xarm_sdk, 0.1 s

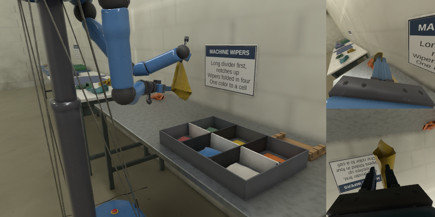R 492 99 208, 94 27 -22, -28 96 0, 28. L 631 124 393, 56 81 -17, 69 -57 -44, 2. Base. Camera -270 -1125 512, 49 82 -29, 85 -52 -5
right.set_servo_cartesian([492.0, 98.8, 208.4, 179.6, 77.2, -164.1])
right.set_gripper_position(251)
left.set_servo_cartesian([630.5, 124.4, 392.8, -111.4, -61.5, -15.9])
left.set_gripper_position(17)
base.move(0.0, 0.0, 0.0)

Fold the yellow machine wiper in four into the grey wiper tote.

left.set_servo_cartesian([630.5, 124.4, 392.9, -111.3, -61.5, -15.9])
left.set_gripper_position(2)
base.move(0.0, -0.1, 0.0)
